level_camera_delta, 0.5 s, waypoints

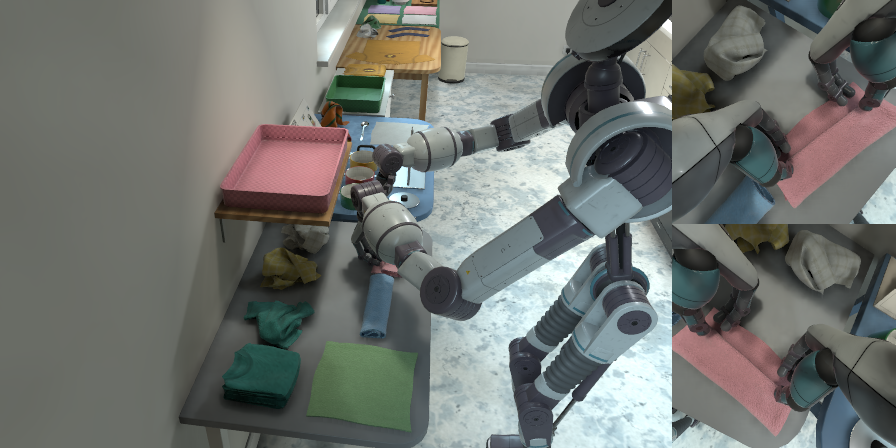R 185 1111 1625, 56 81 -18, -81 58 8, 17, tips 22 39 153, 30 76 155, 6 77 155. L 135 1113 1471, 56 81 -19, 70 -58 -41, 16, tips 21 -40 153, 30 -76 154, 6 -77 154. Base. Camera 1892, -1 56 83, 100 1 0

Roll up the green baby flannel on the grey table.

R483499505507500521501t500500500i500500500m500501500 L483499505507500521499t500500500i500500500m500499500 B500500500
